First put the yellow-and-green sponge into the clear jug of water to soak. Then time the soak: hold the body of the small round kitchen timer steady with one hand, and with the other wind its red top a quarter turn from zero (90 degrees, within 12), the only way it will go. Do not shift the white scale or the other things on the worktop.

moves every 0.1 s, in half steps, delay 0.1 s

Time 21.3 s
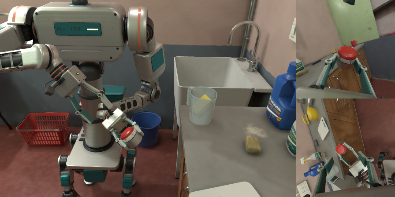C532 R456624429566574483427567510092e332588456 L484648423548489413429553454061e506666544

L468500505
hold
hold
hold
hold
R515516494501500498496
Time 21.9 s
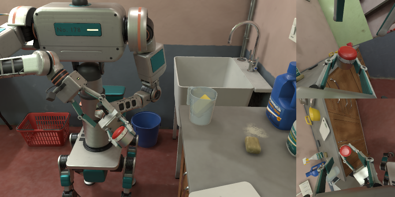C532 R458626428568571481429570509092e331592457 L478649424542487410429557459061e507666545

R532532489500500500491
R548550485
R557556484500500500494
R555556485
R548552488500500500500
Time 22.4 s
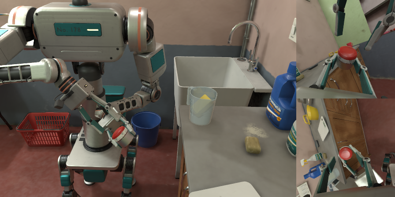C532 R465634426568571482429570509078e337595456 L478649424542487410429557459061e507666545

R536536490
R522524495
hold
hold
R501502498
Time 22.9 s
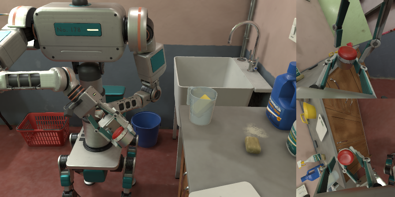C532 R471640424568571482429570509078e344599456 L478649424542487410429557459061e507666545

R500500500500500500468
R500500500
R500500500
hold
hold
hold
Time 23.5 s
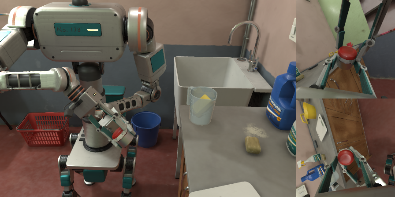C532 R471640424568571482429570509061e345599456 L478649424542487410429557459061e507666545

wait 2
R500500500514516496500
R500500500530532491500
R500500500552554486500
R500500500568570483500
R500500500582586478500e513556518
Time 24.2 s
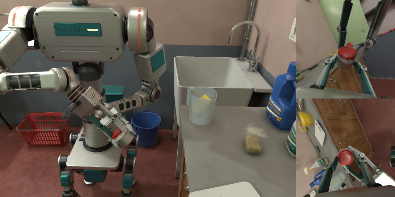C532 R471640424568571482436569534061e345601457 L478649424542487410429557459061e507666545

R500500500590594477500
R500500500591596476500
R501500498588594476500
R501500498579582478500
R501500498566570481500 L499500502
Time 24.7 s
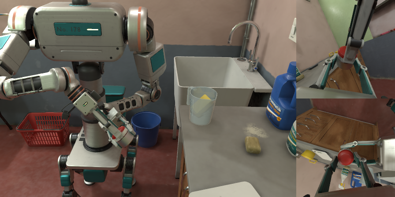C532 R471640424568572482486536592061e348612461 L478649424542487410429557459061e507666545

R501498498550554486500
R501498498537540489500
R501498498521524493500
R501498498511514496500
Re503510505
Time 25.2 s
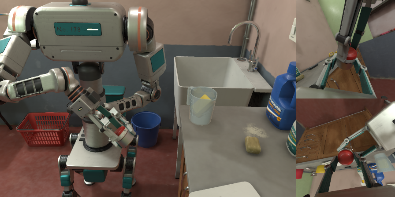C532 R471640425568571483519506598061e350618463 L478649424542487410429557459061e507666545

hold
hold
hold
R500498497497498500521
hold
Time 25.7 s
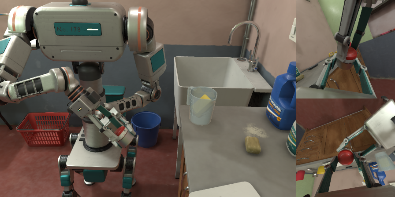C532 R471640425568571483521504598061e351619464 L478649424542487410429557459061e507666545

hold
R500500500498500499500
R499498502
R486486504
R470468509500500500504
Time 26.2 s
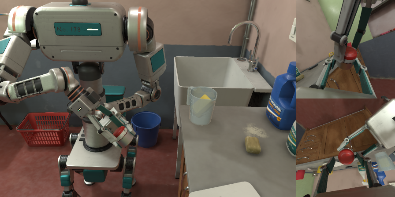C532 R470640424568571482521505598082e351619464 L478649424542487410429557459061e507666546

R449448513
R435432517500500500509 L504498498
R429426518 L528498494498492506500
R431426519500498500505 L560498489496484515500
R438434517 L602500482496474525500
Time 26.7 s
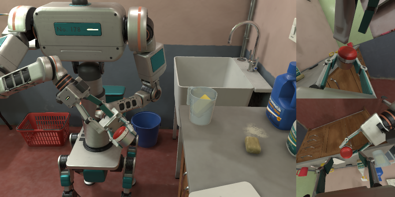C532 R460629427568571481521505598098e342615463 L480649424543487411429556458061e507666545

R449448513 L631502477495466532500
R467466509 L656502471494460536500
L670502470494458539500
L676502469493458541500
L679504469493458541500
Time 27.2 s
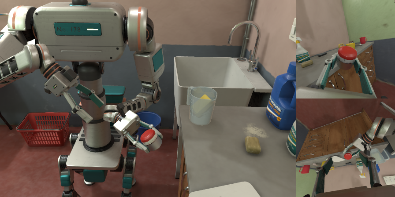C532 R452620429568571482520505598099e334610462 L507649418564496424431539440061e507666541

L679504469494458539500
L679506469494458539500
L679506469497458539500
R500500500 L679506469496458540500e522486405
L677508470496456540500e527480396
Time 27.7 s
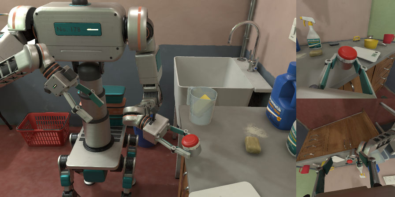C532 R452620429568571482520505598099e334610462 L542650412582514444443519420061e509666528

L675508471495456542500
L663510472494458539500
L645510475494462536500
L613522480493470528500
L584534485493478518500
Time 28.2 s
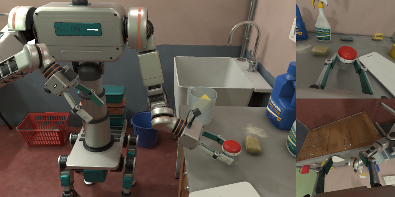C532 R452620429568571482520505598099e334610462 L574652406588535468465504407061e514661507

L553548491495488506500
L531554494497494498500
L515546497497498495500
L507534498
hold
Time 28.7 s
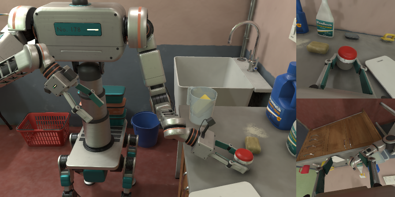C532 R452620429568571482520505598099e334610462 L583661404589537474472500404061e517658502

L503510500498500499525
hold
hold
hold
hold
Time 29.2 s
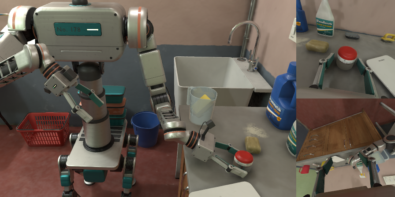C532 R452620429568571482520505598099e334610462 L584663404590536474472499404086e518659503

hold
L479494507
L457488512502500501500
L431482519502500501503e463514511
L417478523502500501509
L410478526500500503500
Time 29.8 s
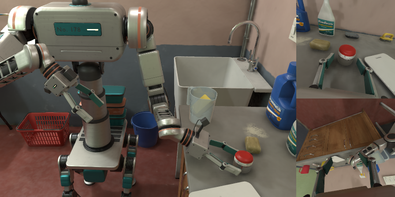C532 R452620429568571482520505598099e334610462 L577661406589536473472500404090e515660504

L410478526502500504506
L420480523
L434482519502498504500
L457490512
hold
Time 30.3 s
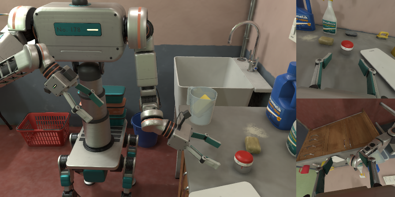C532 R452620429568571482520505598099e334610462 L561657410588539473471500404100e504662506

L493498502
hold
hold
hold
L500500500
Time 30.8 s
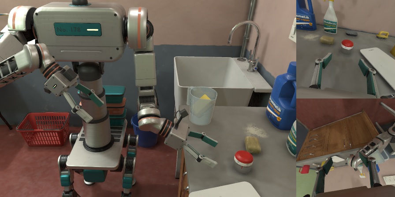C532 R452620429568571482520505598099e334610462 L560656411588539474472500404100e501662506

hold
hold
hold
hold
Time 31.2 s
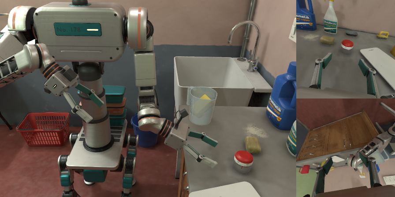C532 R452620429568571482520505598099e334610462 L560656411588539474472500404100e501662506

hold
hold
hold
hold
hold
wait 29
done
